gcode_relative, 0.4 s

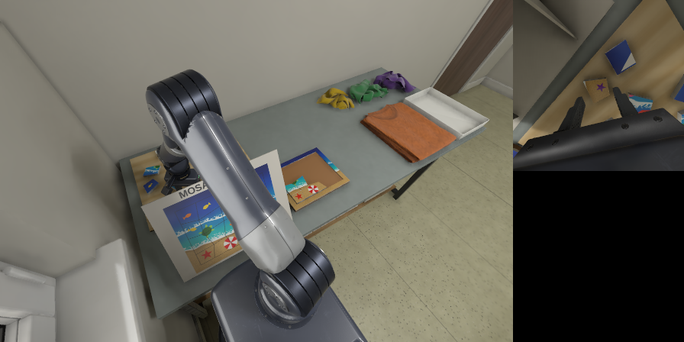R 526 121 859, 0 -1 -100, 49 87 -1, 55. Base. Head -29 53. Camera 7 118 1590, 53 -29 -80, -48 -88 0

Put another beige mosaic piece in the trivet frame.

G91 G1 X-0.8 Y1.4 Z-5.0 A0.2 B-0.2 C0.5 S54.6
